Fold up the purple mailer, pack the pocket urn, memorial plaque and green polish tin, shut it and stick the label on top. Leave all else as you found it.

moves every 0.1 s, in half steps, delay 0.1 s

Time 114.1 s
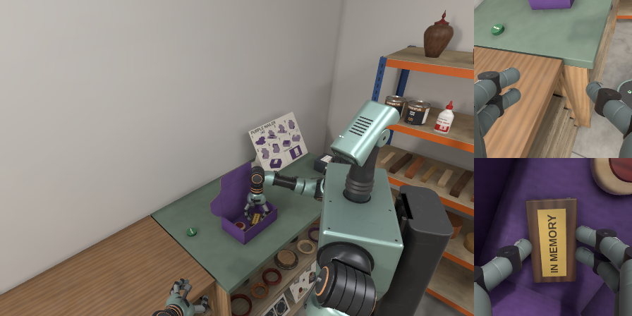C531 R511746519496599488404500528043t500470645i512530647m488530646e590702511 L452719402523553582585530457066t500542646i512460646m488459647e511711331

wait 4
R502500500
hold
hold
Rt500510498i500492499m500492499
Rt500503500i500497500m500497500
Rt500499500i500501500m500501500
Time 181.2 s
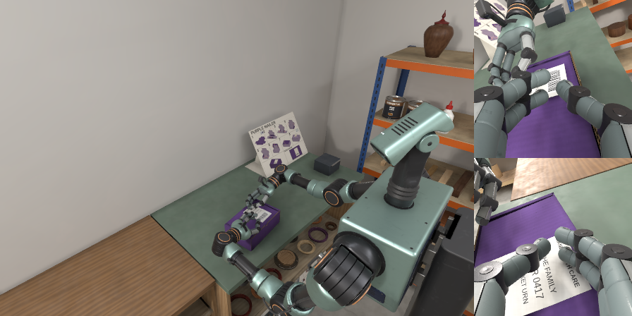C531 R505726518429538441443518580007t500489645i512510647m488516649e595690492 L507720489557524579570537439006t500512645i512489647m488488647e529712386

R513488511535482522500m500501500 L466496506454464465500
R517496510539480524500m500487497 L466494504454464465500
R517500510541480524500m500485496 L466492504452464465500
R515502510541482524500m500488496 L464496504452464465500
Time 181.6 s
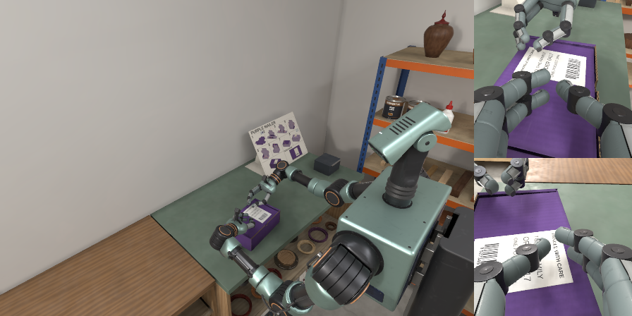C531 R507724521430543442432487572008t500489645i512510647m488519650e597691492 L499720490543539581589496455005t500512646i512489647m488489647e529712386

R513502511539482524500 L464504506452464465500
R511512509532484521500 L474522505465474474500
R509522507524488516500 L488538501483486488500
R497520490515492508500 L498536496
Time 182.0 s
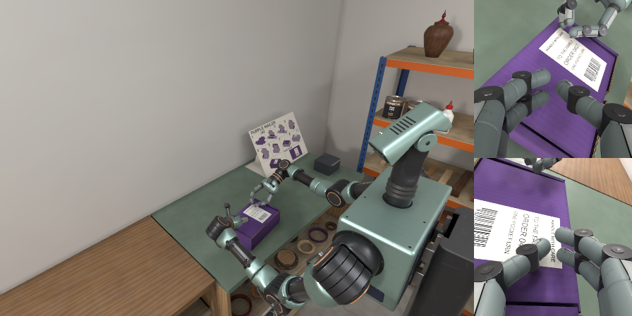C531 R510727524430546445428459556004t500489645i512510647m488511647e599692492 L492724492536554576592467480005t500512646i512489647m488489647e525709391

R481506472
R471506459t500498501 L502506496500500498500
R467504455m500499500
R473504453t500497502
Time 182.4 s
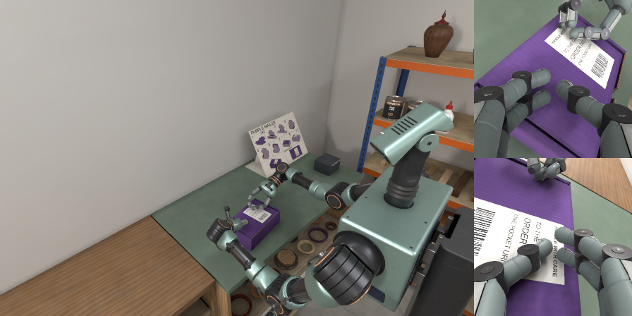C531 R506728519430547446428454552003t500491644i512510647m488511647e598693490 L492726492535554576592466481004t500512646i512489647m488491646e525709390

R483504452t500496502
R505506455m500498500
R526506459t500495502 Lm500497502
R540506478t500494503 Lm500496502
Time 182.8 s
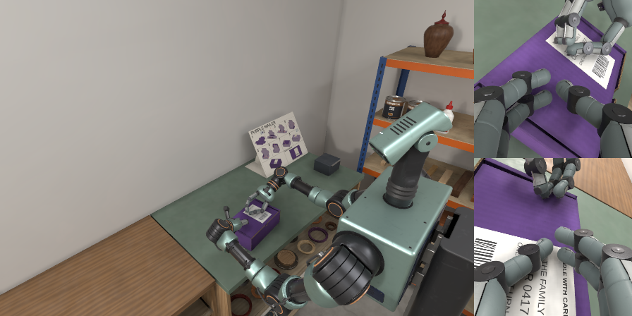C531 R504728510430547446429454552002t500491645i512510647m488512647e598699484 L492726492536554576592466481004t500512646i512489647m488492645e525709390

R543504503m500497499 Lm500495502
R541504524t500493502m500497499 Lm500495502
R538504534t500493502
R538506534m500501500 Lm500495502
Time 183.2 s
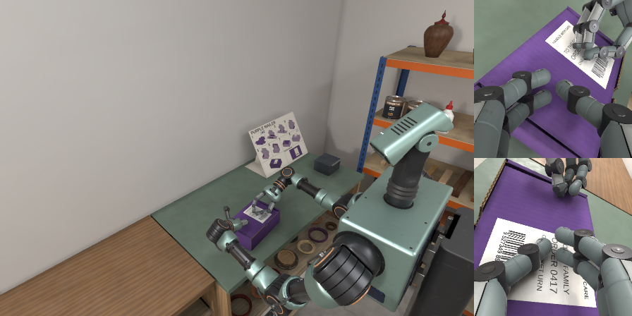C531 R512728511430547446429454552003t500490645i512510647m488509647e605703482 L492726492536554576592466481004t500512646i512489647m488492646e525709390

R541506530m500501500 Lm500494502
R543506509t500494502
R543506485t500493502
R531506467 Lm500493502
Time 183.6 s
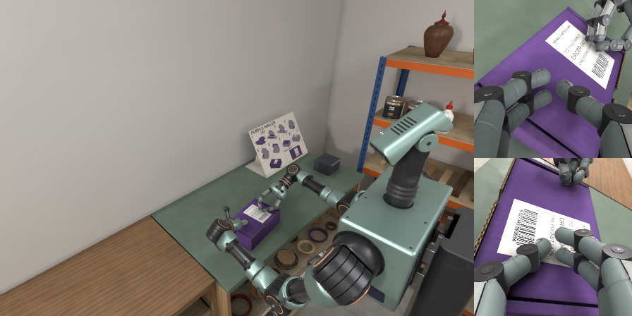C531 R520728516430547446429454552003t500490645i512510647m488510647e610703486 L492726492536554576592466481004t500512646i512489647m488492646e525709390

R511506457
R489504453 Lm500492503
R473504455t500492503
R467504457
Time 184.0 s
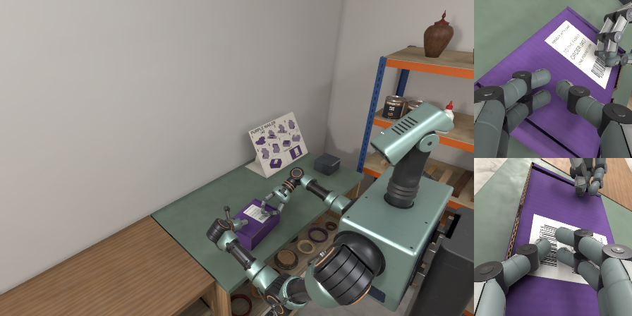C531 R521728507430547446429454552004t500489645i512510647m488510647e614708480 L492726492535554576592466481005t500512646i512489647m488491646e525709390

R467504457
R476496466 L500498498
R488486483 L502486498m500492503
R497466494 L502464500
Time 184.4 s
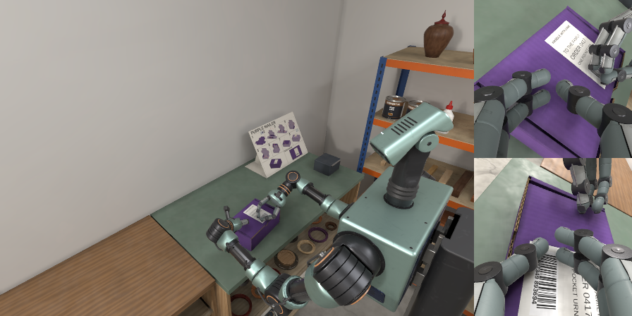C531 R515728501430547446428454552008t500485647i512510647m488510647e610709475 L492726492536554576592466481005t500512646i512489647m488489647e525709390

R500444498t500500499 L502442500m500499500
R504450498t500505498 L502450498m500504498
Rt500506498 Lm500505498
L502496498
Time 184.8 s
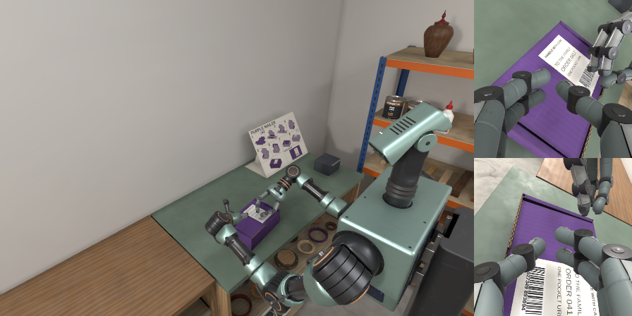C531 R515719501430547446428454553008t500485646i512510647m488510647e609709476 L492717492536554576592466481007t500512646i512489647m488486648e524708392

Lm500503499
R500498498
hold
R512492503t500495500i500506500m500506500 L503494490t500505500i500495500m500495500
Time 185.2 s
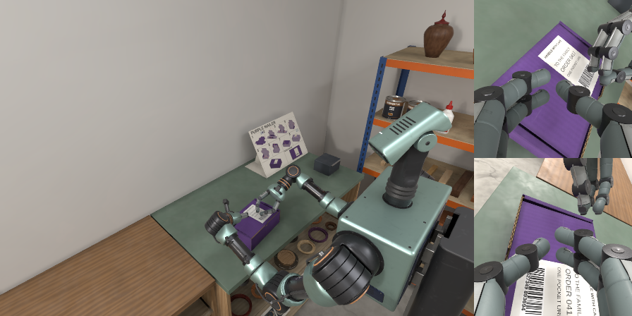C531 R515719501430547446428455553005t500488646i512510647m488510647e609709476 L492717492536554576592466481005t500512646i512489647m488490647e524708392

R545478521t500486500i500514500m500514500 L501478468t500514500i500486500m500486500
R575464540t500478500i500520500m500521500 L498464448t500521500i500480500m500479500
R588458547t500474500i500526500m500526500 L500458442t500525500i500478500m500474500
R588458547t500479500i500522500m500522500 L500458442t500521500i500478500m500478500
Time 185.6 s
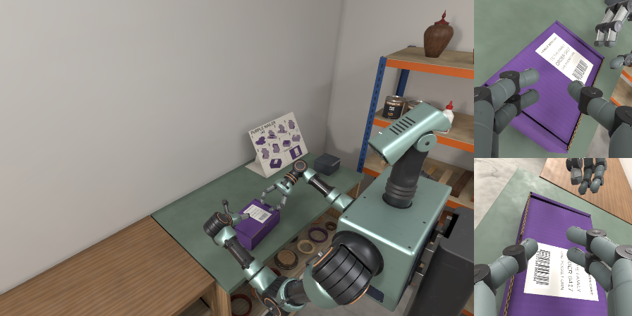C531 R525714507430547446428454553036t500472646i512525647m488525647e617708480 L491712484536554576592466481036t500527646i512475647m488475647e524709388

R588458547 L498456442t500513499i500485499
R583460545 L498458442
R583458545 L498460440
R575464538 L499464450t500501500
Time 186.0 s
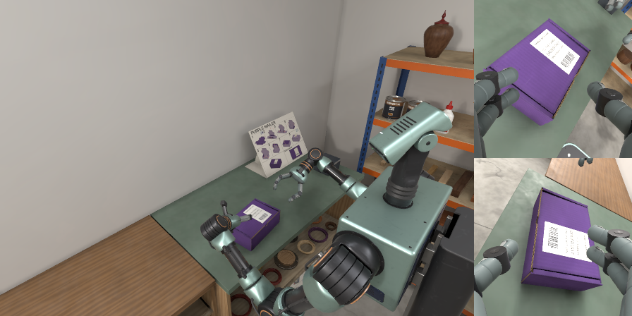C531 R544705517430547446428454553070t500456646i512542647m488543647e634703491 L491703472535554576592466481069t500544645i512458647m488457647e519711379

R545478521 L501480470
L501494490
hold
hold
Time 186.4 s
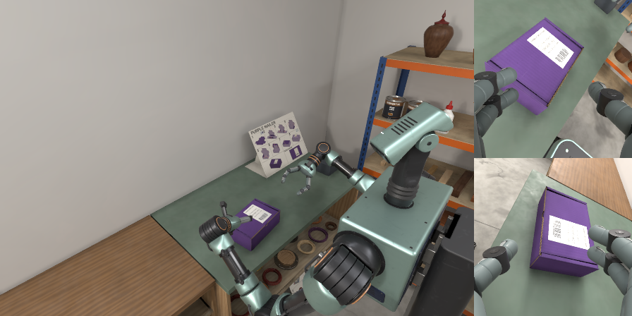C531 R552702521430547446428455553070t500455646i512543647m488543647e643698496 L491700467536554576592466481071t500545645i512457646m488457647e516711374

hold
hold
hold
hold
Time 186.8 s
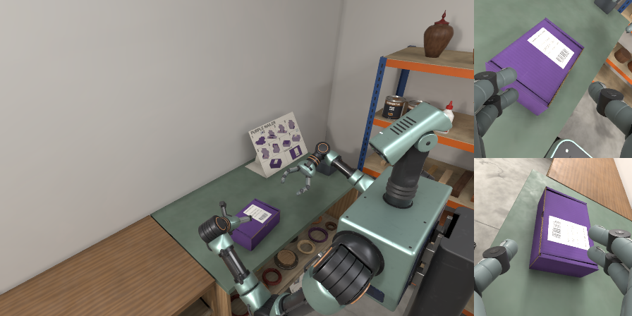C531 R552702521430547446428455553070t500455646i512543647m488543647e643698496 L491700467536554576592466481071t500545645i512457646m488457647e516711374

hold
hold
hold
hold
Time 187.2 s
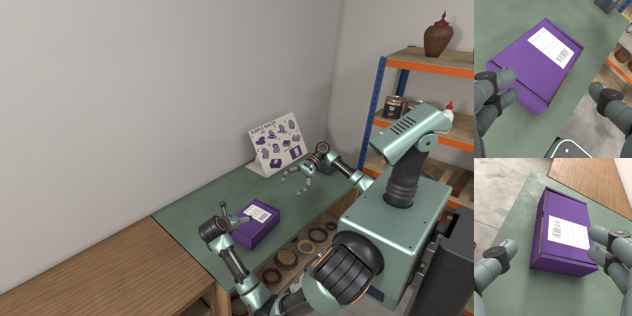C531 R552702521430547446428455553070t500455646i512543647m488543647e643698496 L491700467536554576592466481071t500545645i512457646m488457647e516711374

hold
hold
hold
hold
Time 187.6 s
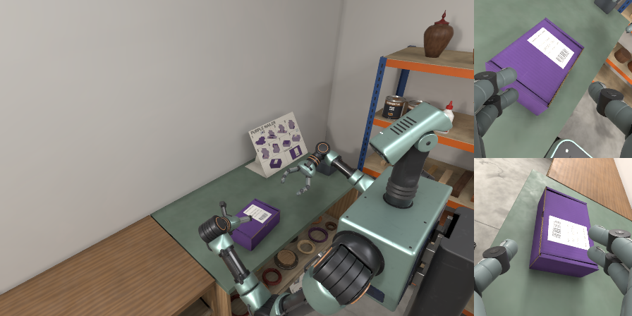C531 R552702521430547446428455553070t500455646i512543647m488543647e643698496 L491700467536554576592466481071t500545645i512457646m488457647e516711374

done
